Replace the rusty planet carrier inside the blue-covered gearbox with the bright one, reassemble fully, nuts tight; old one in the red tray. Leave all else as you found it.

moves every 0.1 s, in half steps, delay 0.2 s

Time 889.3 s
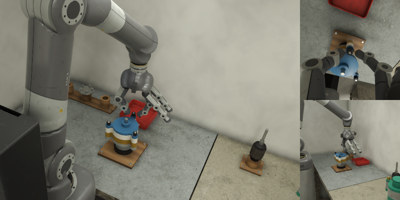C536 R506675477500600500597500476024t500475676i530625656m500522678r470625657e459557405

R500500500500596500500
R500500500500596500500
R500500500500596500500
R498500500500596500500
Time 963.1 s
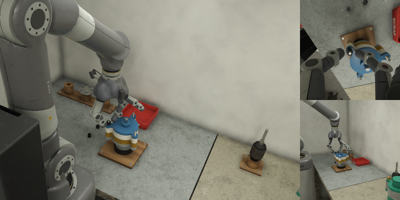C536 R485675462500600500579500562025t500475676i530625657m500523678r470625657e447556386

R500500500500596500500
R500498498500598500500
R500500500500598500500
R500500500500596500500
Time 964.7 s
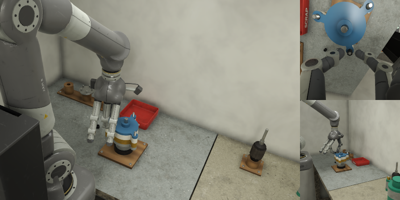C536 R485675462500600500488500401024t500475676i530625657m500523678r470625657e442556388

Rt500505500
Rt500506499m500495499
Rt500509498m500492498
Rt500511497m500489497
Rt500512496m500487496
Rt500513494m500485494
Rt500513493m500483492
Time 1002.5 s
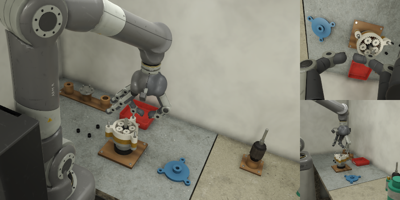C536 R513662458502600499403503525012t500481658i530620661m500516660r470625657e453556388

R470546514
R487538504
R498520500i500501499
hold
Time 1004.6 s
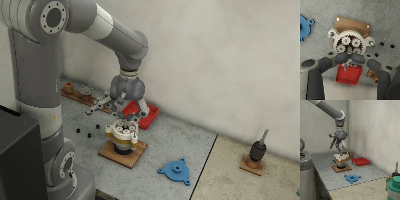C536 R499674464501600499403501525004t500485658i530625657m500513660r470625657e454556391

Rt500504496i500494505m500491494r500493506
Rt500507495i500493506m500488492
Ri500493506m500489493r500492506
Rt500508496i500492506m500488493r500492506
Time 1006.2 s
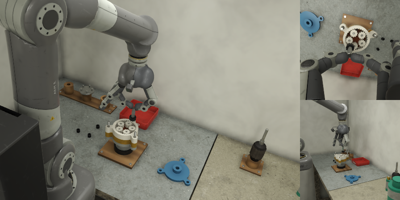C536 R507662466501600500403501525004t500484658i530602674m500512660r470598675e453556390

R610538522
R606542519
R598550518
R579560514
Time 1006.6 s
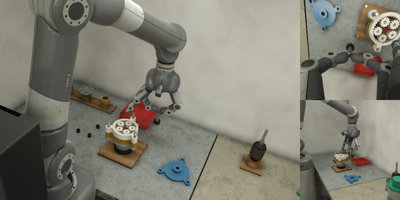C536 R530669470501600499403501525004t500484658i530602674m500512660r470598675e463557407

R555570509
R531576506
R512574503
R502568500
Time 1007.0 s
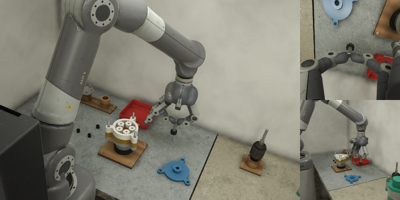C536 R546685473501600499403501525004t500484658i530602674m500512660r470598675e477565425

R498558500e513516526
R498544500
R498526502
R500514500t500506497i500498501m500492496r500500499
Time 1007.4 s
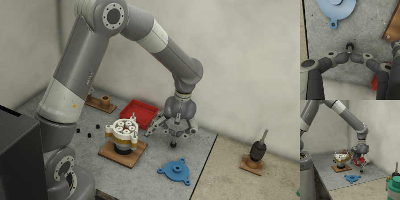C536 R547697473502600499403502525000t500487656i530602674m500506657r470598675e480568430

hold
R498502500m500492497r500499500
Rr500497501
Ri500499500
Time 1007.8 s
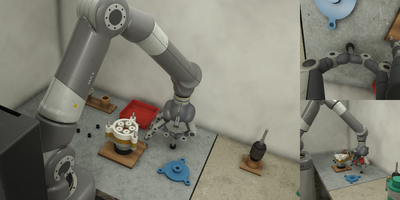C536 R547700473502600499403502525000t500488656i530600674m500506657r470598675e481569432

Rt500505498i500501499m500494497r500501500
Rt500499500i500512493m500502500r500513493
Rt500493501i500516490m500510502r500521488
Rt500491501i500516489m500513503
Rt500493501i500512491m500512504r500516489
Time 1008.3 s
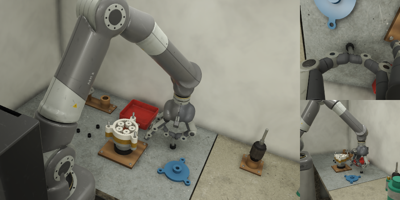C536 R547699473502600500403502525000t500488656i530602673m500506657r470599675e481569431

Ri500511491m500510505r500512491
Rm500508505
Ri500505496
R500498498t500500501m500506505
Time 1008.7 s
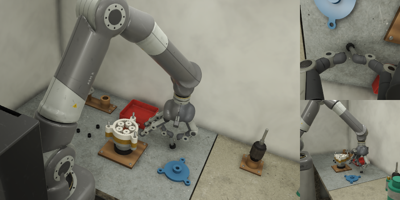C536 R547699473502600500403502525012t500480657i530620661m500516657r470621661e481569431

R500488498m500505505
R500480500t500501500m500502504
R500474500m500498500
R500478500t500501500m500496498
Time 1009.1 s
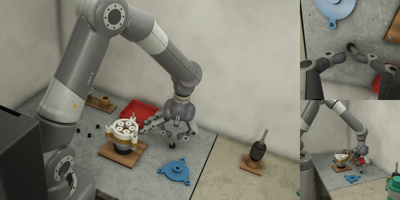C536 R547698473502600500403502525018t500479658i530625657m500521662r470623658e480568431

R500488500m500496497
hold
hold
hold
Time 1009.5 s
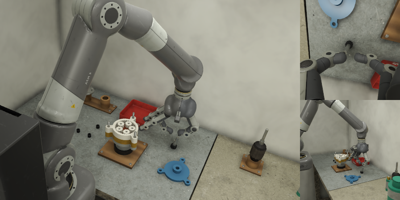C536 R547694473502600500403502525015t500480658i530625657m500519661r470623658e479567429

hold
hold
hold
hold
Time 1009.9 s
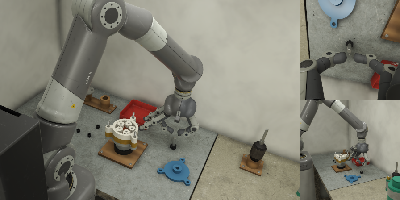C536 R547694473502600500403502525014t500481658i530625657m500518660r470623658e479567429

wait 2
Rt500499502m500501502
Rt500487512m500513511
Rt500465520m500539520
Rt500438518m500561517
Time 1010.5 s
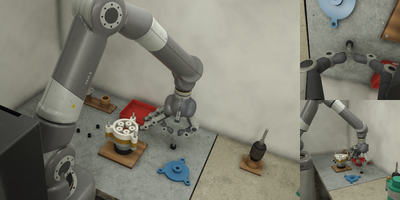C536 R547694473502600499403502525014t500480658i530625657m500518660r470623658e479567429

Rt500439508m500558507
Rt500459500m500539498
Rt500478495
Rt500491497
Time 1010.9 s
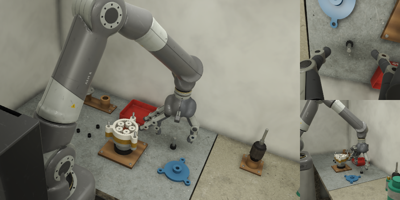C536 R547694473502600499403502525120t500430681i530625657m500573682r470623658e479567429

hold
R500494500t500504499m500494500
R500480500t500511500m500488500
R500464500m500489500
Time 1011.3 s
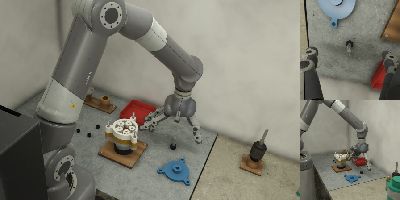C536 R547694473502600499403502525152t500409676i530625657m500590678r470623658e479567429

R500446500t500510499m500490499
R496434499t500507499m500490499
R486428498t500507499m500489499
R465430494500504502500t500506500m500488500
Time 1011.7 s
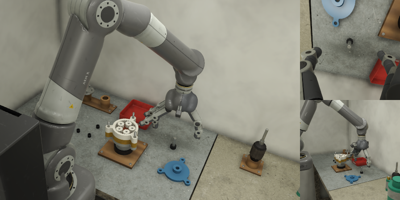C536 R547686473502600500403502525134t500420677i530625657m500577678r470623658e476565425

R435442488500508502500t500507500m500494500
R407456482500510502500t500507500m500494501
R388474478499512504500t500508499m500497500
R380486477499512504500t500499500m500495500
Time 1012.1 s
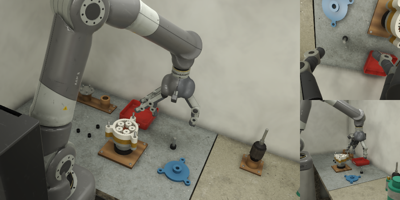C536 R539671472502600500404502528114t500427676i530625657m500564678r470623658e468560415

R378490479499512504500t500510501i500497502m500476499r500499501
R390500480499512504500t500502500i500499500m500500501r500501499
R413526483499510504500t500504500i500501499m500505500
R441544489499506504500r500502498
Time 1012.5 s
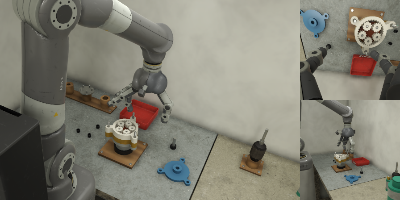C536 R513667467500600501407500536101t500432676i530624658m500557678r470623658e457556397

R470542496
R490532499
Rr500503497
hold
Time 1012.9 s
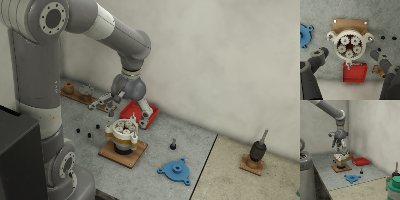C536 R499674464499600501409499541102t500436676i530625656m500561678r470623659e454556392

hold
hold
R502514500
R500528498
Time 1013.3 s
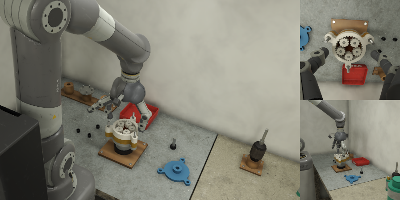C536 R499676464499600501409498541102t500436676i530625656m500561678r470622659e454556393

R500532500
R500528500
R500516500
hold
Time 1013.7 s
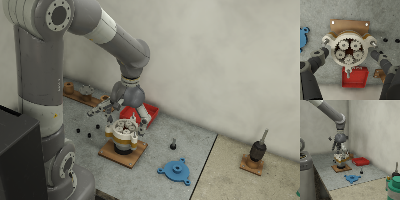C536 R499681464498600500409498541102t500436676i530625656m500561678r470622659e455556396

R500500500
hold
Rt500504500m500496500r500502498
Rt500505500m500495500
Rm500495500
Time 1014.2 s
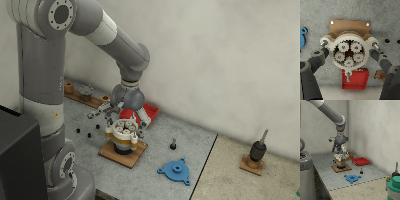C536 R499683464499600501409498541102t500436676i530625656m500561678r470622659e456556397

Rm500495500r500503497
Rm500495500
Rt500502500m500495500
Rt500503500m500495500
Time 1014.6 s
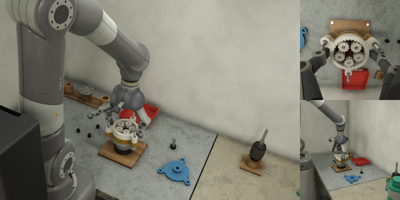C536 R499683464499600501409498541092t500440676i530625656m500556678r470621660e456556397

Rm500500501
Rt500504500i500498502m500492500r500503497
Rt500510500i500493506m500483499r500499501
Rt500515499m500475496r500495504
Ri500493506m500477497r500493506
Rt500517499i500492506m500476497r500492506
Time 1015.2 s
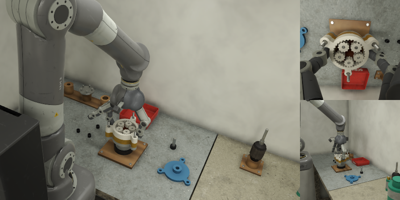C536 R499683464499600501409498541087t500442676i530622660m500552678r470619662e456556397

Ri500492506r500493505
Ri500492506r500495504
R500496500i500492505
R500486500i500492505
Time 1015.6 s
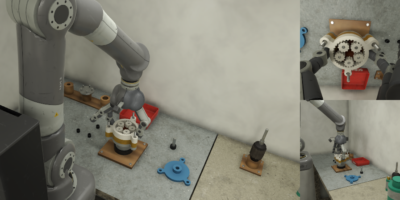C536 R499683464499600501409498541086t500442676i530613667m500551678r470609670e456556397

R500472500i500495503
R500460500i500495503r500499500
R500452500
R498448500i500496502r500497501
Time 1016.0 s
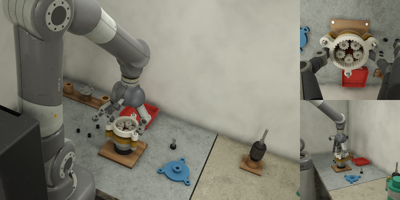C536 R499679464499600501409498541086t500442676i530605672m500551678r470609670e455556395

R492448501r500494503
R475448505i500498501r500493504
R452454510i500498501r500492504
R423478517
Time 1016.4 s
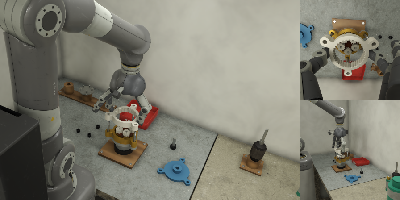C536 R498667464499600501409498541086t500442676i530600674m500551678r470604672e453556388

R399504521
R386522524i500498500r500496501
R382530521
R382532523i500498501r500498501
